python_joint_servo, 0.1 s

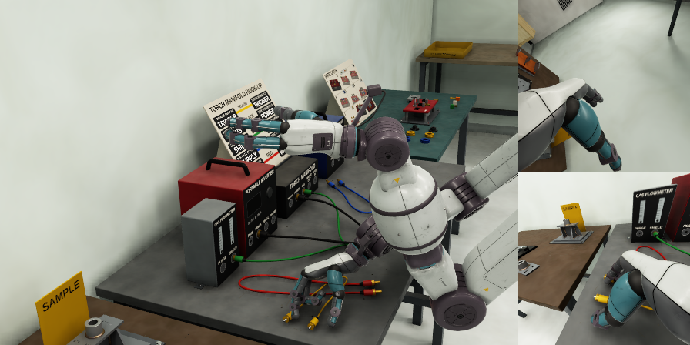R joints 53 15 -69 100 11 -59 95, 625 250 25, 3 63 -78, 100 -8 -3, 47, tips 22 11 154, 22 104 155, 9 54 92. L joints 45 -3 20 133 -2 -66 80, 693 376 547, 95 -31 10, -31 -95 -2, 119, tips 21 14 152, 30 -130 154, 6 -130 154. Torso joints 536. Base. Camera 249 1442 881, 36 -86 -36, -93 -37 -4
right.servo_j([0.919, 0.264, -1.196, 1.746, 0.195, -1.027, 1.661])
right.gripper.move(0.047)
right.move_thumb(0.022, 0.011, 0.154)
right.move_index(0.022, 0.104, 0.155)
right.move_middle(0.009, 0.054, 0.092)
left.servo_j([0.789, -0.059, 0.357, 2.315, -0.031, -1.147, 1.393])
left.gripper.move(0.119)
left.move_thumb(0.021, 0.014, 0.152)
left.move_index(0.030, -0.130, 0.154)
left.move_middle(0.006, -0.130, 0.154)
torso.move(0.536)
base.move(0.000, 0.000, 0.000)

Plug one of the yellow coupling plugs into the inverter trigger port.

right.servo_j([0.920, 0.262, -1.196, 1.743, 0.196, -1.027, 1.661])
right.move_thumb(0.022, 0.012, 0.153)
right.move_index(0.022, 0.104, 0.154)
left.move_thumb(0.021, 0.013, 0.152)
